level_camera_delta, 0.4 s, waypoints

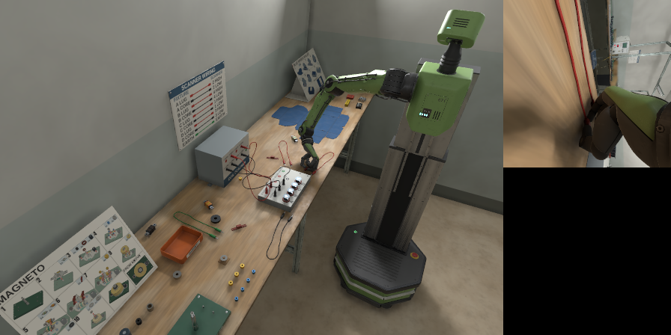R 275 1057 1356, -50 66 -56, 75 1 -66, 1, tips 18 35 105, 18 58 107, 6 44 73, -10 41 65. Base. Camera 1059, -1 61 79, 100 1 0

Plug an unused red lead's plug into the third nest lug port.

R501470500491491486499t502515493i503486492m500500496r500500496 B500500500
